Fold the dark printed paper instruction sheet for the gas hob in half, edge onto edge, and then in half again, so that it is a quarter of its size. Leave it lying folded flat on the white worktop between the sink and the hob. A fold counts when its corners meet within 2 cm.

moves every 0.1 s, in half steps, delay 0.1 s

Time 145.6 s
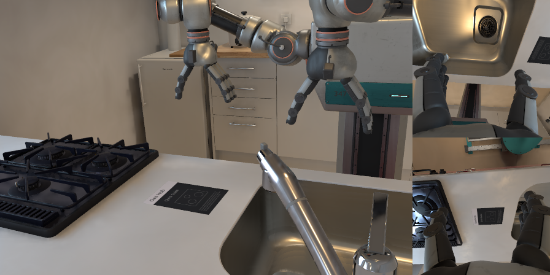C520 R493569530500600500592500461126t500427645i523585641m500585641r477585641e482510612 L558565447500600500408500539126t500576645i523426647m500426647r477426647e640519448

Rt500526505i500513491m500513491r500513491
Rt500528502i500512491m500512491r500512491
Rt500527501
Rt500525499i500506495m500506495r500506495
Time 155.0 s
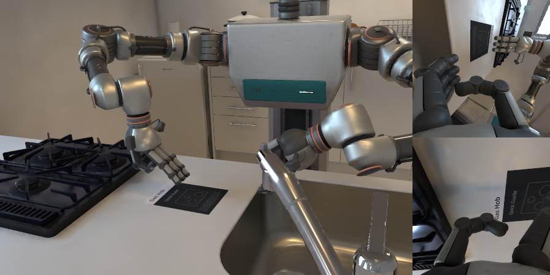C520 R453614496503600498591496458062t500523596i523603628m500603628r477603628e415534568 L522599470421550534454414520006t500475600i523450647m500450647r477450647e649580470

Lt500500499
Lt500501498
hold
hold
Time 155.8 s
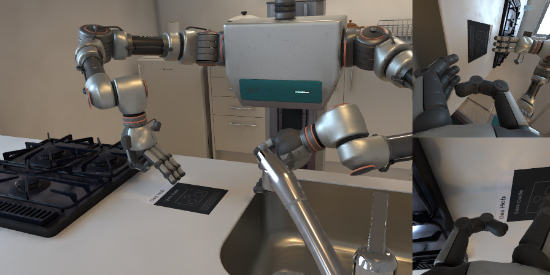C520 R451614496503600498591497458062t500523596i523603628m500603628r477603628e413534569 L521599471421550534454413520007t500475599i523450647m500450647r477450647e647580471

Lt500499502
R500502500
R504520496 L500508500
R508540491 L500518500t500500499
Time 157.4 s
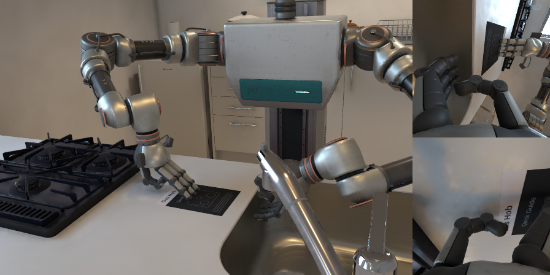C520 R461625493505600498591495459064t500523596i523605626m500605626r477605627e416540560 L520617471420550534454413520006t500474601i523450647m500450647r477450647e646590475

R565504482503498503500e536490446 L496500501
R564504484 L494500503
R552504487501498504500 L494500503
R537504491 L496500501
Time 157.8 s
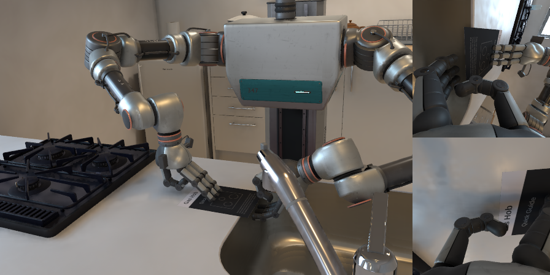C520 R475625489505600498592495460064t500523596i523605626m500605626r477605626e423539550 L519617471420550534454413520007t500475599i523450647m500450647r477450647e645590474

R518506496 L496500501t500500501
R507506499 L497500500t500499501
Lt500499502
R500504500
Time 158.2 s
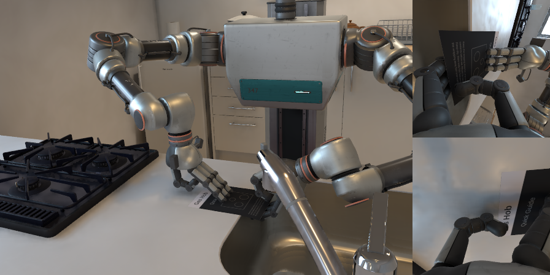C520 R481625488505600498592495461064t500523596i523605626m500605626r477605627e426539547 L518617472421550534454413520007t500475600i523450647m500450647r477450647e645590474

hold
Lt500500499
L500492500t500501498
R500502500 L501474499
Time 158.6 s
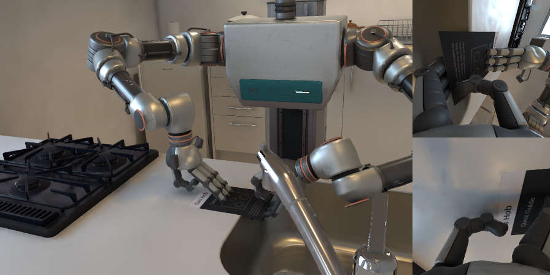C520 R481625488505600498592495461064t500523596i523605626m500605626r477605627e426539547 L518617472420550534454413520006t500474601i523450647m500450647r477450647e645590474

L499460499
R500502500 L496456501
L493458504
L487458504t500500501
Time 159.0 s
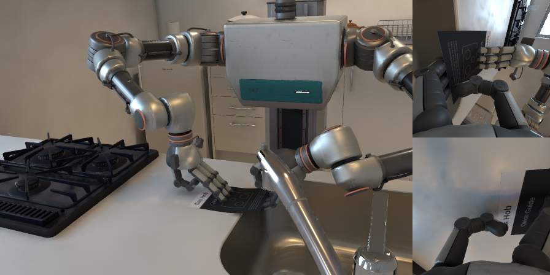C520 R481625487504600498592495461064t500523596i523605626m500605626r477605627e426539547 L518610472420550534454413520007t500475599i523450647m500450647r477450647e645586472

L482460507t500499501
L475464512t500499502
L469470512t500499502
L465478513e472480486
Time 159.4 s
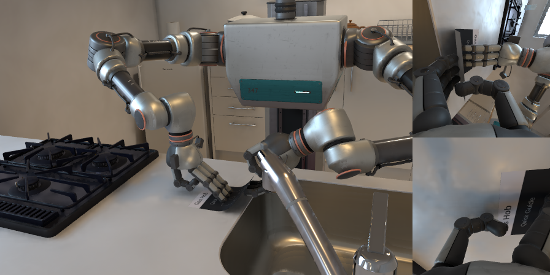C520 R481625488504600498592495461064t500523596i523605626m500605626r477605627e426538547 L514601473421550534454413520006t500475600i523450647m500450647r477450647e641582470

L463484514t500500499e470484488
L465490516t500501498
R499502501 L466496514
L469500512
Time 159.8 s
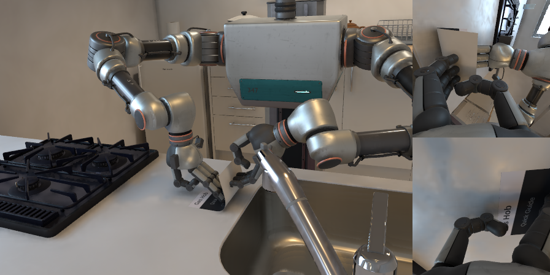C520 R481625488504600498592495461064t500523596i523605626m500605627r477605627e426538546 L506597477421550534454413520006t500474600i523450647m500450647r477450647e634579467

L473504510
L479506510
R499498501 L485506507500498500500t500500501
R496490501 L490504504t500499501
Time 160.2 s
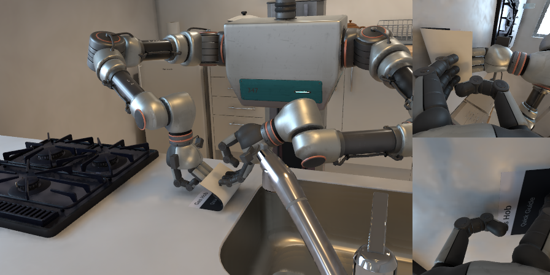C520 R481625488504600498592496461064t500523596i523605626m500605627r477605627e426538546 L500597479421550534454413520007t500475599i523450647m500450647r477450647e628580466

R492484503 L494504503t500499501
R485484507 L496504501t500499502
R470488513 L494502503t500499501
R452492520 L493504504t500500499
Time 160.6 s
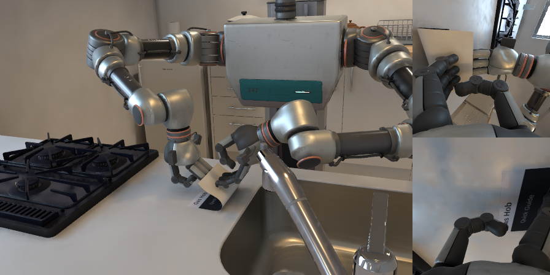C520 R479622488503600498592496461063t500523596i523604628m500604628r477604628e425537548 L498598480420550534454413520006t500475600i523451647m500450647r477450647e627580466

R437494527 L490506504499500499500t500501498
R427496532 L486508506497500494500
R434496527 L482510507496500490500
R452496520 L480516509494500486500
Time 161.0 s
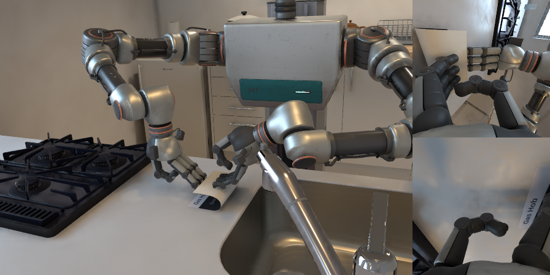C520 R465621494503600498592496461062t500523596i523604628m500604628r477604628e417537559 L496600481421552533452414520006t500475599i523450647m500450647r477450647e625579466

R472496512 L479518507493500482500
R490496504 L480520509493500482500t500500501
R500496500 L482522507491500483500
R506494497 L482522507491500483500t500499502
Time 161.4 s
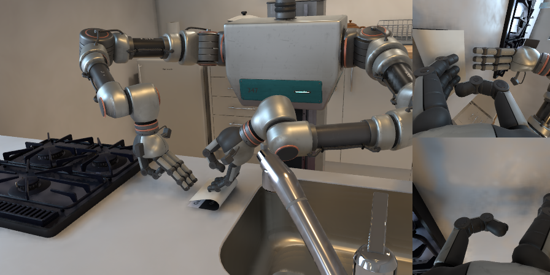C520 R458620497503600498592496461062t500523596i523604628m500604628r477604628e414537565 L492604483428562531442422524007t500475599i523450647m500450647r477450647e616574464

R510494496 L485522507493500482500
R515496493 L489524506493500485500
R523498491e513492479 L492520503494500489500t500500499
R528502488 Lt500501498
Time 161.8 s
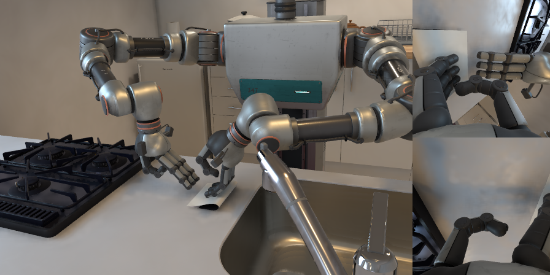C520 R460619496503600499592497461062t500523596i523604628m500604628r477604628e415536563 L488609484437573527433431529006t500474601i523450647m500450647r477450647e608569463

R525504488 L500502500
R520508491
R513510496
hold
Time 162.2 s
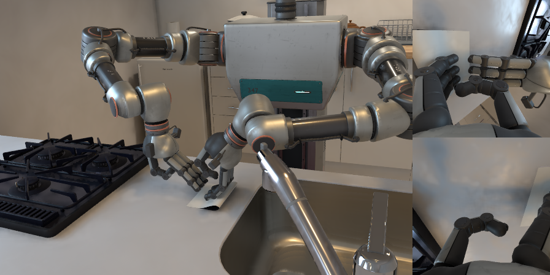C520 R466620494503600499592497461062t500523596i523604628m500604628r477604628e418536559 L488611484438574526432433529007t500475599i523450647m500450647r477450647e607568463

Lt500500501
Lt500499501
hold
R497506500 Lt500499502
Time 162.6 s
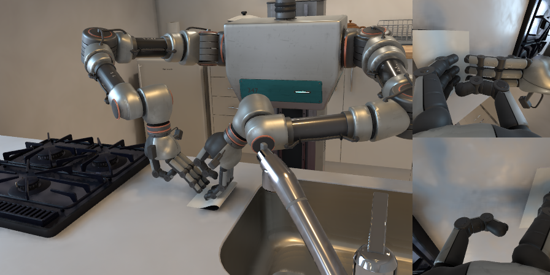C520 R466620494503600499592497461062t500523596i523604628m500604628r477604628e418536558 L488611484438574526432433529006t500475600i523450647m500450647r477450647e607568463

R493518501 Lt500499501
R492524503 Lt500500499
R496520501 Lt500501498
R499514501 L499496501499500493500
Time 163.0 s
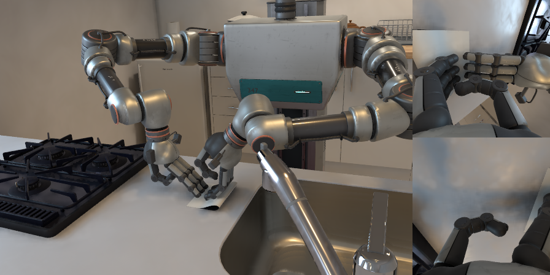C520 R465624494503600499592497461062t500523596i523604628m500604628r477604628e418538559 L488611484438574526432433529006t500474600i523450647m500450647r477450647e607568463

L494486503491500480500
L490480496487500470500
L493478476486500466500
R500504500 L501484459488500472500t500500501
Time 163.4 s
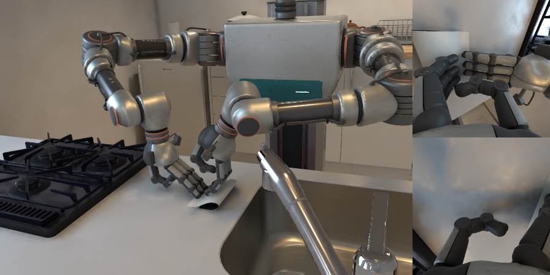C520 R465625494504600498592496461063t500523596i523605627m500605627r477605627e417539559 L487608483451585521422447534007t500475599i523451647m500450647r477450647e600560463

L515494450493500485500
L524508456496500493500t500499502
L525520471
L520526486
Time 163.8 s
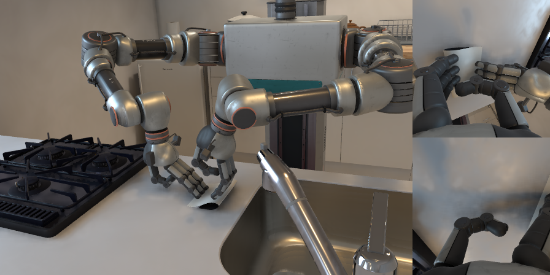C520 R465625494504600498592495461064t500523596i523605627m500605627r477605627e417539559 L491608474461591516417458536007t500475600i523451647m500450647r477450647e596554463

L514526494t500500499
L510524496t500501498
L506522497
L501516499
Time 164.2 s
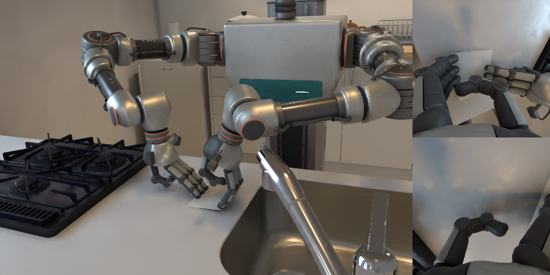C520 R465625494504600498592495461064t500523596i523605627m500605627r477605627e417539559 L494613472461591516417458536006t500475600i523451647m500451647r477451647e599557462

L500510500
L499502501
L497488500t500500501
L502476516t500499501
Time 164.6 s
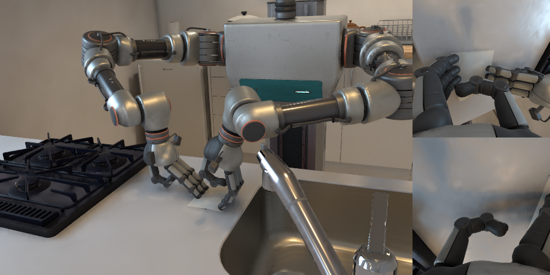C520 R465625494504600498592495461064t500523596i523605626m500605627r477605627e417539559 L494613472462591516417458536006t500475599i523451647m500452647r477452647e599557462

L513476547t500499502e513474496
L522484566e516478496
L527496572e514488497
L526508556t500500499
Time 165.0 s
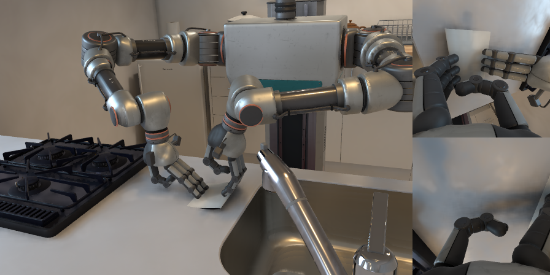C520 R465625494504600498592495461064t500523596i523605626m500605627r477605627e417539559 L497609483461591516417458536006t500475601i523451647m500451647r477451647e601553462

L517518525t500501498
L509524503
L503524497
R500496500 L501518499
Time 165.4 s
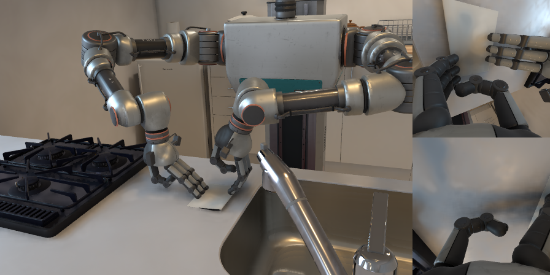C520 R465625494504600498592495461064t500523596i523605626m500605627r477605627e417539559 L501613489461591516417458536006t500475599i523451647m500451647r477451647e604554461

R497482500
R494474497501496501500 Lt500500501
R493480493501490501500 L500504500t500499501
R491488486500484500500 L500502500501504501500t500499502
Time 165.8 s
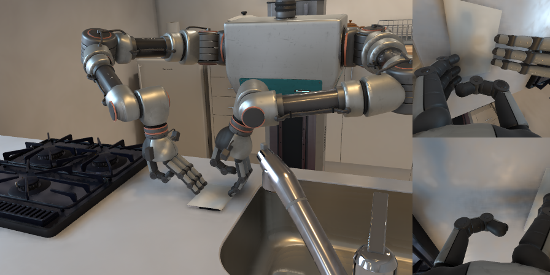C520 R464621494503600499593496463063t500523596i523604628m500604628r477604628e417537559 L501614488462591516417459536005t500475600i523453647m500453647r477453647e604554461

R490490479500478500500 L501502499501510501500
R490488476500472500500 L503502497501518501500
R491488475500472500500 L506502497501528501500t500500499
R490488473500472500500 L507502496501532501500t500501498
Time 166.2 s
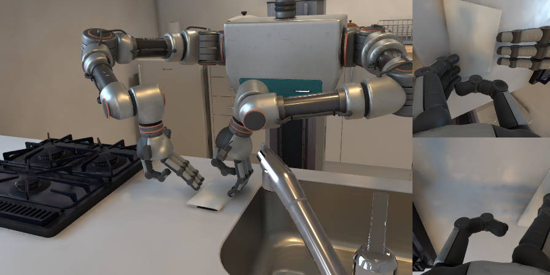C520 R462618490504600499598496481062t500523596i523604628m500604628r477604628e418537558 L501613488463591520421458545005t500474601i523452647m500452647r477452647e604556461

R490488473500472500500 L507502496500534500500
R491490472500472500500 L507504496500534500500
R491490472499472501500 L508502494501534501500
R493490470499472501500 L510502493501534501500
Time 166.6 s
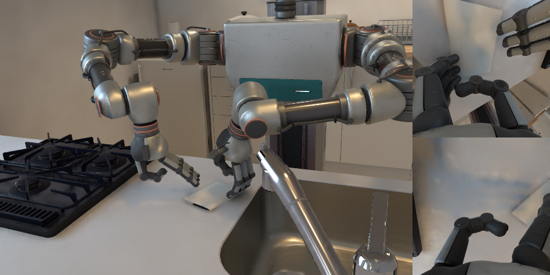C520 R460616483504600500600496502062t500523596i523604628m500604628r477604628e420537555 L503613488470591529435458563005t500475599i523452647m500452647r477452647e604558462

R493492468500472500500 L510504493500534500500t500500501
R493494468500472500500 L510504493500534500500t500499501
R495496468500472500500 L510502493500534500500t500499502
R497498469500474500500 L508502491500530500500
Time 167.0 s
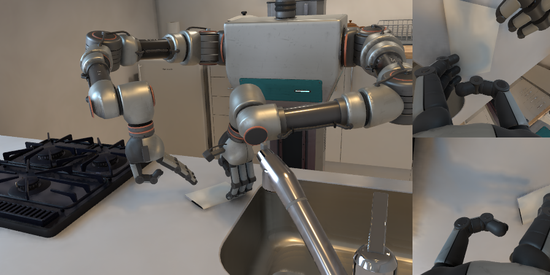C520 R459614477504600501597496524062t500523596i523604628m500604628r477604628e423538551 L506614487478591536453458578005t500475600i523452647m500452647r477452647e602560462

R497500475499480501500 L507502493501526501500
R498500484499488501500 L504494496501518501500t500500499
R499500493500494500500 L503476497t500501498
L503464500501500501500
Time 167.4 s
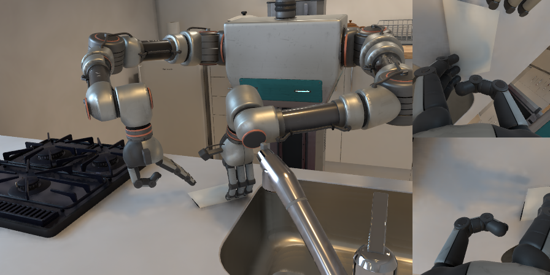C520 R458614472503600501593496537062t500523596i523604628m500604628r477604628e425539547 L507612486484591539466458584005t500475600i523451647m500451647r477451647e600560463

L509468503506492506500
L517474503510484510500
L527474496514476511500
L535476487517474514500t500499501
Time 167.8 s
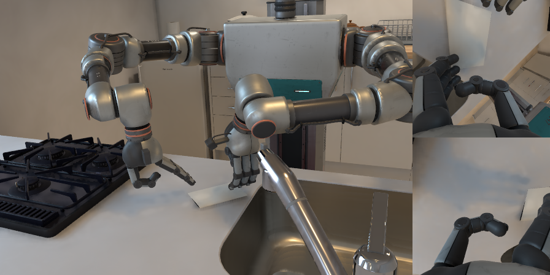C520 R458614472504600501593496537062t500523596i523604628m500604628r477604628e426539547 L510605486476588542461452579006t500475599i523451647m500451647r477451647e605559462

L538480478517472517500
R504500499 L537490471517472517500t500499502
R510502498 L534504466517474517500t500499502
R517506497 L527516464517474517500e569532512
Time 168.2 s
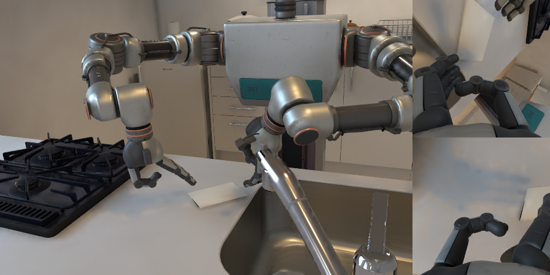C520 R459614472504600501593496537062t500523596i523604628m500604628r477604628e426539546 L518602481456578545453437562006t500475600i523451647m500451647r477451647e623564462

R525508494e513494487 L518526467517472517500t500500499
R532508493e517496480 L511532469516472515500
R537508491 L507536470516472515500
R537512491 L504538473517472517500
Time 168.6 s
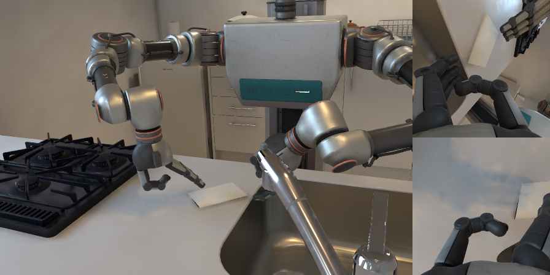C520 R465615470503600502593496537062t500523596i523604628m500604628r477604628e428539544 L521607473438566543450425543005t500474600i523451647m500451647r477451647e637572465

R534512491 L500540477517472517500
R530510493 L498536479514474514500
R523506497 L498530484511480511500
R513504498 L498520490509486508500t500500501
